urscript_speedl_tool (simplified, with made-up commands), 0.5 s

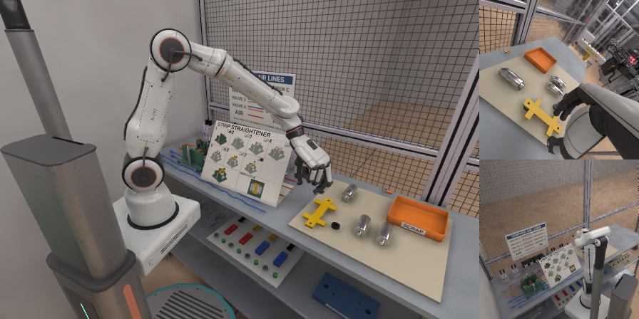R 250 500 765, -7 100 2, 78 7 -63, 49, tips 21 31 176, 34 101 178, 9 102 178, -14 57 94, -31 56 84. Base. Camera 640, -1 45 89, 100 2 0

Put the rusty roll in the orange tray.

speedl(in_tool([-0.012, -0.238, -0.016, -0.04, -0.05, 0.02]), a=5)
rq_move(162)
set_thumb([0.000, 0.000, 0.000])
set_index([0.000, 0.000, 0.000])
set_middle([0.000, 0.000, 0.000])
set_ring([0.000, 0.000, 0.000])
set_little([0.000, 0.000, 0.000])
set_base([0.000, 0.000, 0.000])
